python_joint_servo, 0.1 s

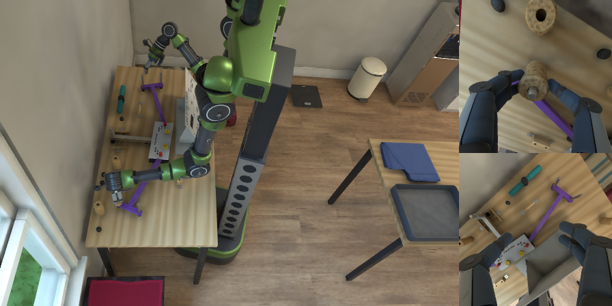R joints 19 1 127 41 -107 105, 483 -286 1163, 25 -11 -96, -34 -94 2, 71, tips 0 -45 146, 12 44 147, -12 43 147. L joints 25 -1 86 36 -80 96, 453 334 905, -3 5 -100, 59 -81 -6, 32, tips 0 24 144, 12 -25 146, -12 -25 147. Torso joints 831. Base. Camera -8 1052 2446, 0 -59 -81, -97 -20 15
right.servo_j([0.323, 0.020, 2.213, 0.710, -1.862, 1.829])
right.gripper.move(0.071)
right.move_thumb(0.000, -0.045, 0.146)
right.move_index(0.012, 0.044, 0.147)
right.move_middle(-0.012, 0.043, 0.147)
left.servo_j([0.440, -0.010, 1.499, 0.636, -1.389, 1.668])
left.gripper.move(0.032)
left.move_thumb(0.000, 0.024, 0.144)
left.move_index(0.012, -0.025, 0.146)
left.move_middle(-0.012, -0.025, 0.147)
torso.move(0.831)
base.move(0.000, 0.000, 0.000)

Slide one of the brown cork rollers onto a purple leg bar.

right.gripper.move(0.072)
right.move_thumb(0.000, -0.044, 0.146)
right.move_middle(-0.012, 0.044, 0.147)
left.servo_j([0.441, -0.011, 1.504, 0.635, -1.392, 1.670])
left.gripper.move(0.030)
left.move_thumb(0.000, 0.025, 0.144)
